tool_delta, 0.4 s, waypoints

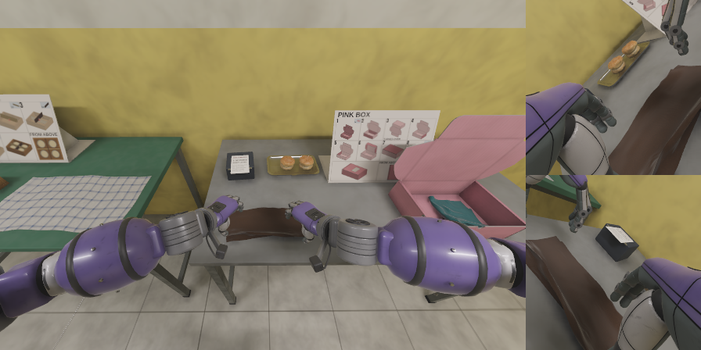R 105 495 271, -4 98 20, -47 -19 86, 70, tips 15 5 124, 21 89 126, 4 89 125, -12 90 122. L -96 496 295, 4 98 21, -41 20 -89, 70, tips 15 -5 124, 21 -89 126, 4 -89 126, -13 -90 122. Base. Head 0 45. Camera 582, 0 71 71, 100 0 0

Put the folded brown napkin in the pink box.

R500513506514510452501t500500500i500500500m500500500r500500500 L485462511486509545499t500499500i500501500m500501500r500501500 B500500500
